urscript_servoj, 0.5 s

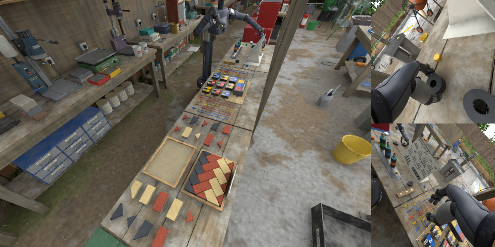R joints 14 80 33 97 109 -107 -29, 371 -480 424, 0 1 -100, 71 71 0, 27, tips 15 26 124, 23 68 126, 7 68 125, -10 40 66, -21 39 59. L joints 48 68 -72 77 98 -32 -30, 551 439 22, 1 0 -100, -90 44 0, 48, tips 15 -15 124, 24 -78 125, 6 -78 125, -9 -40 63, -21 -39 57. Torso joints 732. Base. Camera 1362 -2132 959, -49 49 -72, 75 66 -5
servoj([0.2493, 1.3925, 0.5756, 1.6862, 1.8965, -1.8741, -0.4992]) # right
rq_move(183) # right
set_thumb([0.015, 0.026, 0.124]) # right
set_index([0.023, 0.068, 0.126]) # right
set_middle([0.007, 0.068, 0.125]) # right
set_ring([-0.010, 0.040, 0.066]) # right
set_little([-0.021, 0.039, 0.059]) # right
servoj([0.8419, 1.1853, -1.2506, 1.3524, 1.7160, -0.5570, -0.5222]) # left
rq_move(127) # left
set_thumb([0.015, -0.015, 0.124]) # left
set_index([0.024, -0.078, 0.125]) # left
set_middle([0.006, -0.078, 0.125]) # left
set_ring([-0.009, -0.040, 0.063]) # left
set_little([-0.021, -0.039, 0.057]) # left
set_torso([0.732])
set_base([0.000, 0.000, 0.0000])

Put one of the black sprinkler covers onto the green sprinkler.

servoj([0.2494, 1.3900, 0.5790, 1.6865, 1.8950, -1.8774, -0.4990]) # right
rq_move(182) # right
set_ring([-0.010, 0.040, 0.065]) # right
servoj([0.8931, 1.2866, -1.2790, 1.5709, 1.4823, -0.5648, -0.1667]) # left
rq_move(167) # left
set_thumb([0.016, -0.033, 0.121]) # left
set_index([0.023, -0.068, 0.124]) # left
set_middle([0.006, -0.068, 0.123]) # left
set_ring([-0.009, -0.040, 0.058]) # left
set_little([-0.021, -0.040, 0.053]) # left
set_base([0.000, 0.000, -0.0005])
